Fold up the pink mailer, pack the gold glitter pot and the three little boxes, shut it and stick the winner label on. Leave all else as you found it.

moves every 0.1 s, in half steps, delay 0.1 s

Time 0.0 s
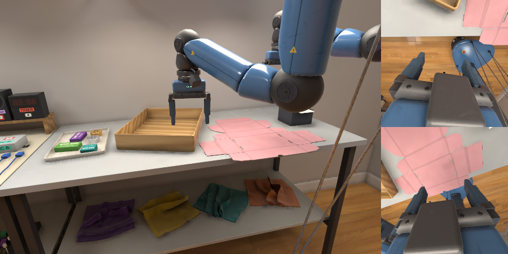C519 R585537477500600500600500502094e629499413 L498554419500600500600500502094e552519366

hold
B501502506
B505507521
B508513537
B509516543
B508514537
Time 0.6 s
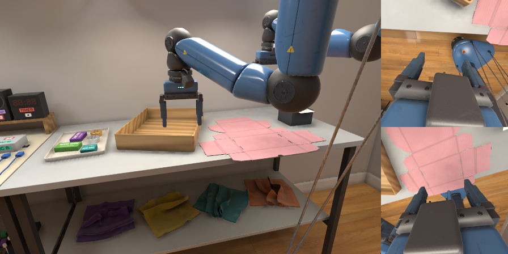C519 R572537477500600500600500510094e622499416 L489554412499600500600501510094e548519364

B505508522
hold
hold
hold
hold
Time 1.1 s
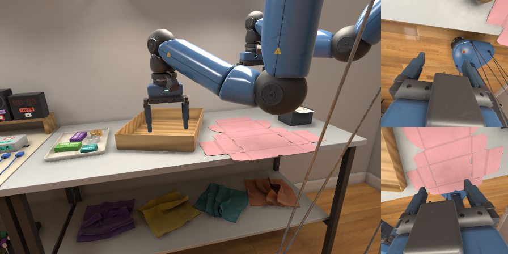C519 R562537476500600500599500515094e612499419 L483554407500600500599500515094e543519362

hold
hold
hold
hold
R505498499
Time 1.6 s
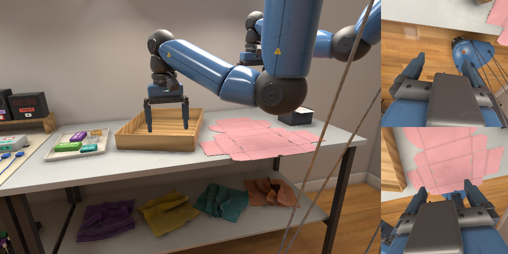C519 R560538477500600500599500515094e612499419 L481554408500600500599500515094e543519362

L503498499500500500460
R503526518515498502500 L516504528500498500460
R506566544540496508500 L541512572500494500460
R510590560555496510500 L557516598500492500500
R513596564559496510500 L563514604501492498460
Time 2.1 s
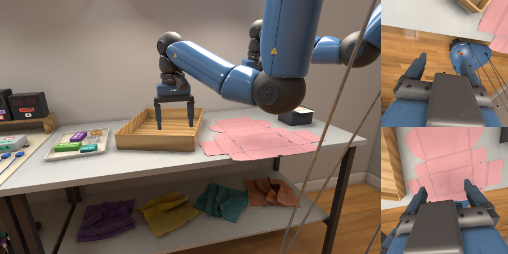C519 R562547483496598519599501517094e616503415 L488556418500600499598500518079e542519363

R515594563559494510500 L566514603501492498460
R515594563561494511500 L564516602502490501460
R508568545546496509500 L561516603503490499460
R501528517521498504500 L562516606503492499472
L562516606501492498500
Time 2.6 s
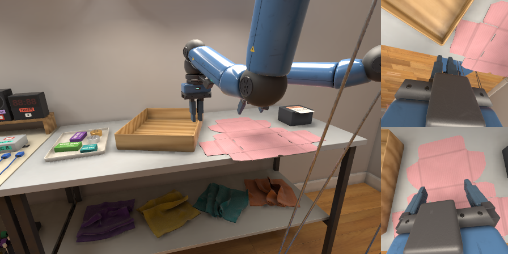C519 R564569498487578561598500521094e626512404 L505561447499600499596501526007e538518374

L561516603501490498500
L561514603503490499500
L563514604503492499500
L561512600501492498500
L554512592501492498500
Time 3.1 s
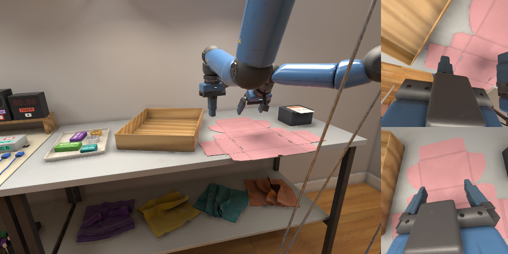C519 R564569498487578562598500521094e626512403 L523566478500600499594500535000e537510400

L540510569502494501500
R500500500 L523504540502496501500
L510500518
hold
L500498500501500498500
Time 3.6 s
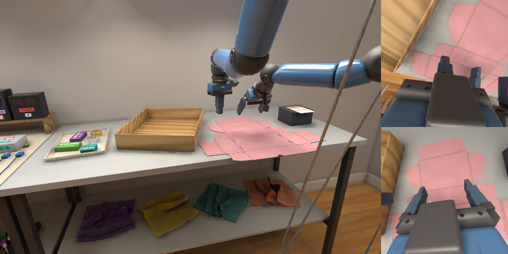C519 R564569498487578562598500521094e626512404 L529567489499600500593501538000e538505409

hold
hold
hold
hold
L498500499
hold
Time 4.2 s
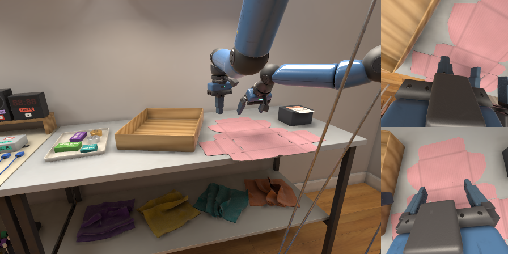C519 R564569498487578562598500521094e626512404 L529567489500600500593500538000e538505409

hold
L500498500
R500506500 L500504500
R500520500e500518500 L500518500e500518500
R500534500e500536500 L500534500e500536500
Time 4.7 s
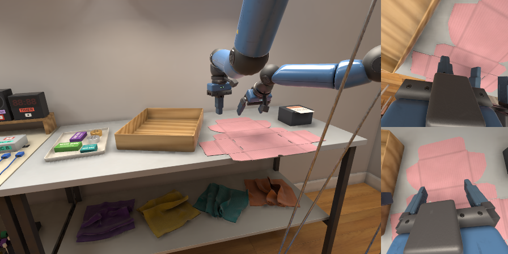C519 R564570498487578562598500521094e626512404 L529568489500600500593500538000e538505409

R500542500e501544498 L500542500e500542500
R500538500e501542498 L499540502e500540500
R500530500e501538498 L500530500e500536500
R501514498e501522498 L500514500e500520500
hold
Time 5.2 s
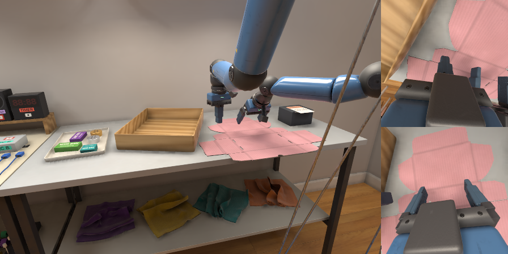C519 R564580498487578562598500521094e626523403 L529578489500600500593500538000e538516409

L501498498
hold
hold
R499522502
R499544502500498500500
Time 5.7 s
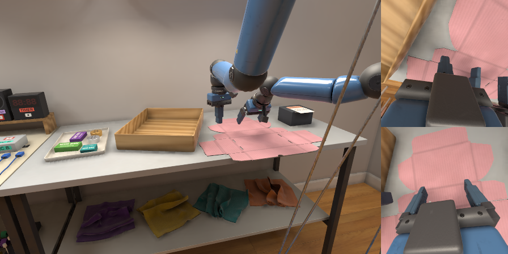C519 R564581498486577562598500521094e626523403 L529578489500600500593500538000e538516409

R499546502
R499538502
R500526500
R500516500
hold
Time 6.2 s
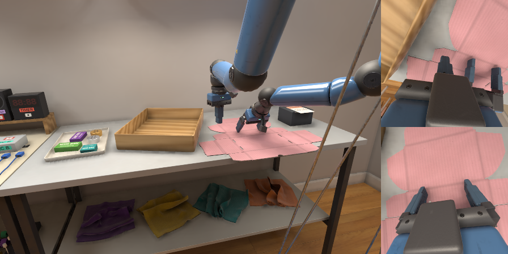C519 R564590498486577562598500522094e624521406 L529578488500600500593500538000e538516409

R504512498
R519512488
R537512478
R549512474496500500500
R553512471
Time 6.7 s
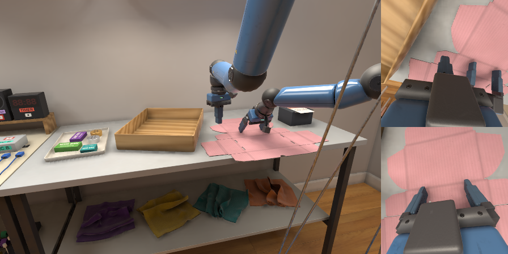C519 R568590496486577563597500523093e627523403 L529578489500600500593500538000e538516409

R553512471
R551512475
R548512475
R545512476
R532512482
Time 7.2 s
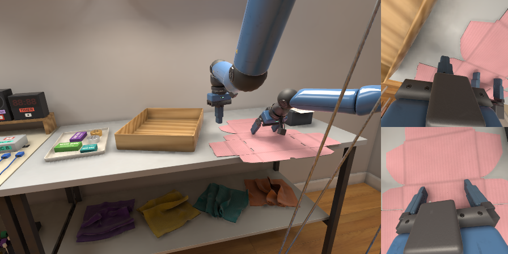C519 R580590490485577563597500523093e637528394 L529578488500600500593500538000e538516409

hold
hold
hold
L508522526500504500500
R508514495 L516544550500506500500
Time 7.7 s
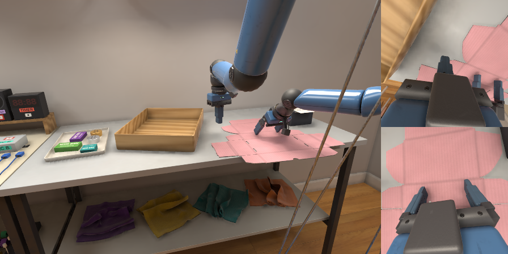C519 R582590489486577562597500523093e640528391 L530580491500600500593500537000e538515412

R507514497 L517546553500508500500
L515544549500508500500
L512538533
L507528516
L504522505
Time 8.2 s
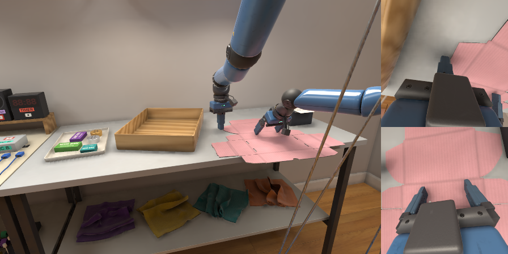C519 R582590489486577562597500523093e640528391 L533591501500600500595500532000e538502426

L503514502
L510508504
L517502506
L517500503
L511498502
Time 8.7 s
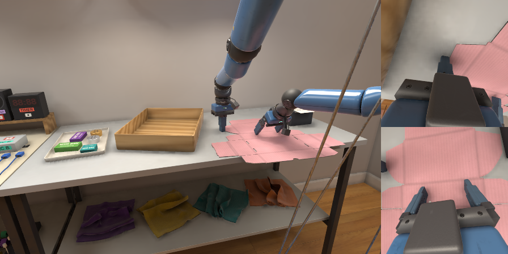C519 R583590489486577562597500522094e640528391 L535593501500600500595500532000e540498430

L507494500
L507488500
L507484500
L510480499498502499500
L513478501
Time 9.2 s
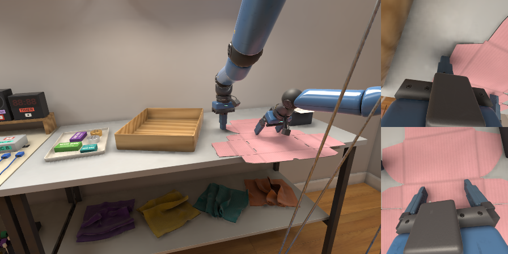C519 R583590489486577562598500522094e640528391 L536589501499600500595501532000e540502427

L516478500
L519478500
L519480500
L504486498499500497500
L484496495500498496500
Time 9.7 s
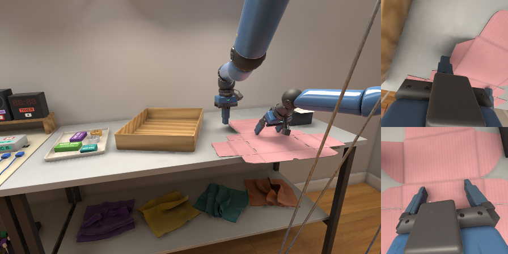C519 R583590489486577562598500522094e640528391 L538584502499600500595501532000e541504425

R504498490 L474506493505486489500
R505478480 L475516494508474479500
R502470450500502500500 L487522494508474479500
R502482408502506501500 L497524493508478484500
R504496385504506500500 L503526495505488491500
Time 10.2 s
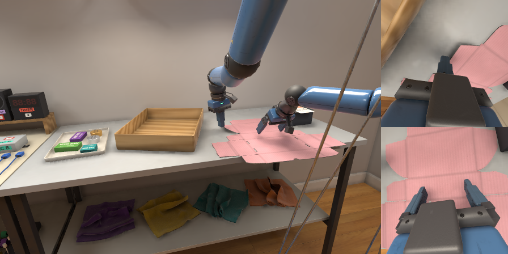C519 R584586481487578562598500521094e643529387 L534587500512599507587486547000e537508420

R504500383504506500500 L509526496502496497500
R503508396502506501500 L509516501
R502518417502506501500
R502528447
R501534475
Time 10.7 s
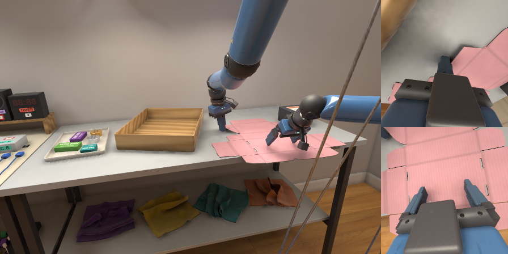C519 R585589453490576565599500515094e656530374 L535592500515598509585483550000e536509419

R501526491
hold
hold
hold
hold
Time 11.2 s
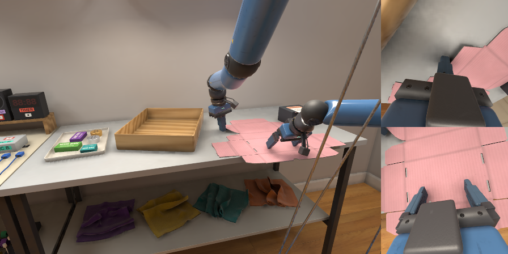C519 R585590452490574567599500515094e657530373 L535592500515598509585483550000e536508419

hold
hold
L497502501
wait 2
L509502501504502493500
L518504502509500485500
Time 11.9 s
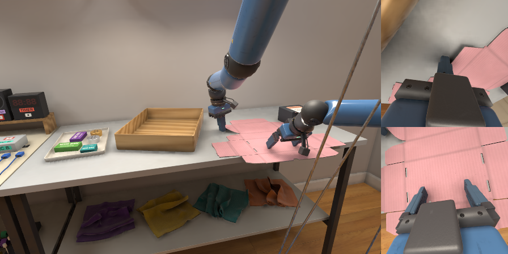C519 R585590452490574567599500515094e658530373 L535592500516598509585482550000e536509419

L515504502517494468500
L510498504528490454500
L507498504533482450500
L509498505533476454500
L523496509531474460500
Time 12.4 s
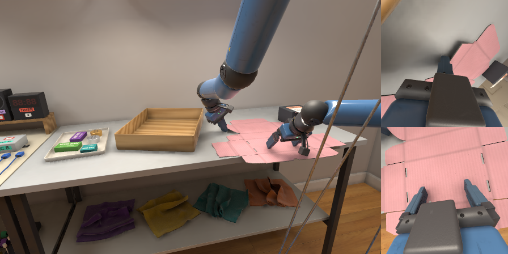C519 R585590452490574567599500515094e658530373 L538592500543585531570447549000e531515409

L535496512527476467500
L534498509519486476500
L529500502511500486500
L527500493508510491500
L526502488504518493500
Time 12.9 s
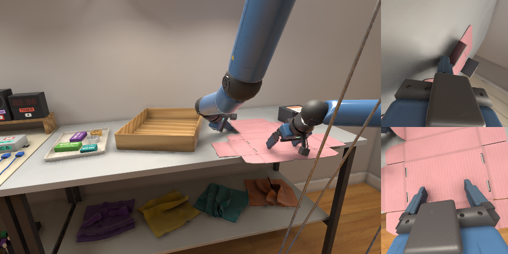C519 R585590452490574567599500515094e658530373 L545591501556562555545422543000e532520400

L528504482503524495500
L528498477505526496500
L520476475517524499500
L510452476533524499500
L508440467544524501500
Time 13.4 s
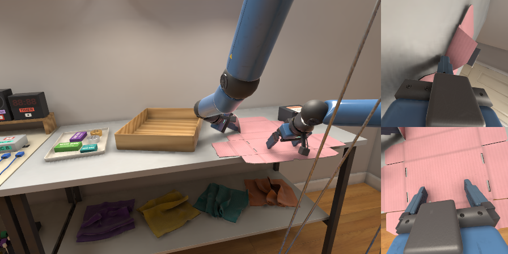C519 R585590452490574566599500515094e658530373 L550588498568555549548416526000e531520401

L508436460550526502500
L511440448552528506500
L509452447548524506500
L503486480518510502500
L496518521483494497500
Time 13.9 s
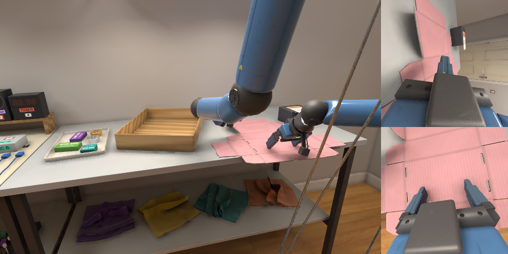C519 R585590452490574567599500515094e657530373 L553572485578534553552419475000e535527384

L492532540468486495500
L490536539467486496500
L493538531467486496500
L494542522466486498500
L493546519467486501500
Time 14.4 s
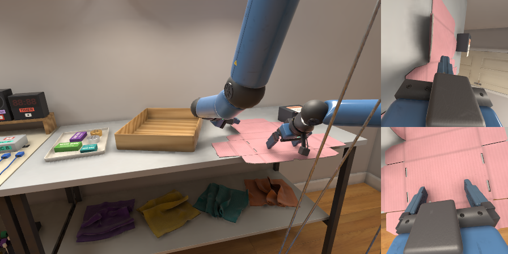C519 R585590452490574566599500515094e658530373 L551581494573545551550414506000e532522396

L495544520469486500500
L501536510474496500500
L504528498480506502500
L503518495487506502500
hold
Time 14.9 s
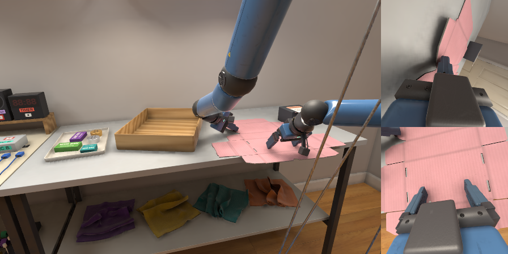C519 R585590452490574567599500515094e658530373 L550590496571557542550418528000e530517406

hold
hold
R501498505 L486484503
R498478522 L470466507498502503500
R490474566496500500500 L465468511490506524500
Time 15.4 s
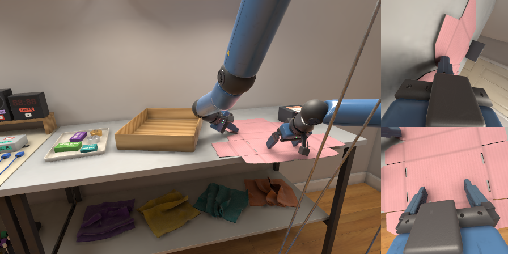C519 R585590452490575566599499515094e657530373 L550589496571558541550418529000e529518405

R487486605 L468480511481510547500
R487494621497500501500 L468488513477512556500
R487498621496502500500 L467492515474512557500
R488506608 L468494513473512559500
R490514585497500501500 L469500512474512557500
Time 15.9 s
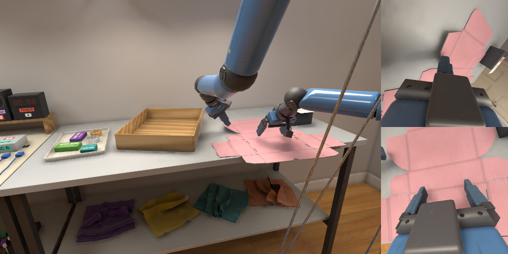C519 R581586479491577563599500514094e642529386 L540584499544587522580451535000e532515410

R494522548 L475518506478512552500
R497524517 L482530503481510547500
R499518502 L488524500487508532500
R501514498 L494512499494504517500
hold
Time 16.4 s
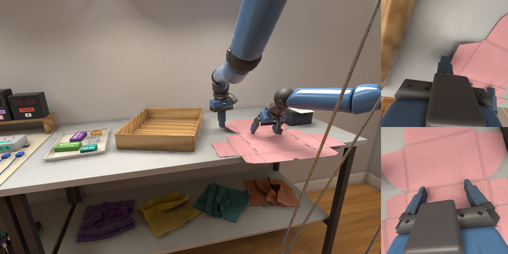C519 R580590491491578562599500514094e635527395 L534588501503600501595497531000e538504424

hold
hold
hold
hold
hold
L501504503
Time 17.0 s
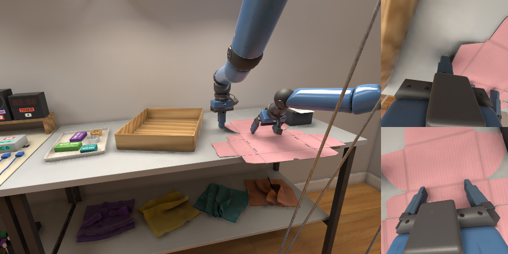C519 R580590491491577563599500514094e635527395 L534588500500600501595500531000e539504425

hold
hold
L501502503
hold
hold
R503492488
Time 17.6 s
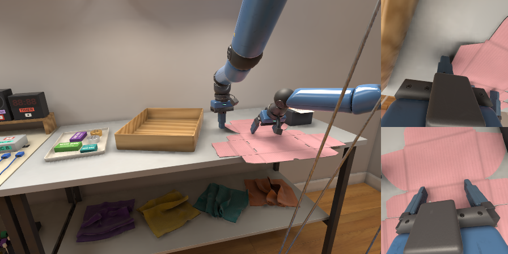C519 R580590491491577563599500514094e635527395 L534589501500600501595500531000e539503426

R503474472500500500500
R506474436
R513488398504500500500 L501498498501498498500
R515496383506500501500 L504504493506482487500
R514502385506498501500 L508510491510468476500
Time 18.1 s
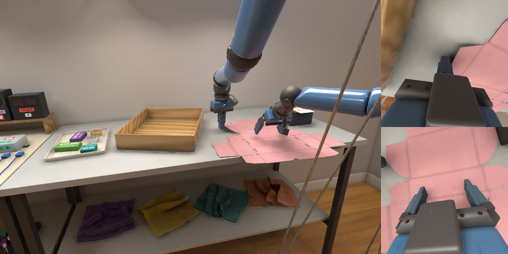C519 R582586474491576564599500514094e647530381 L534589501502600501594498534000e538505424

R513512405506500501500 L510516495509472477500
R510522431 L510518499506482487500
R505534461 L506512501501492494500
R502536485 L503504502502498497500
R500526496 L510500504504500493500
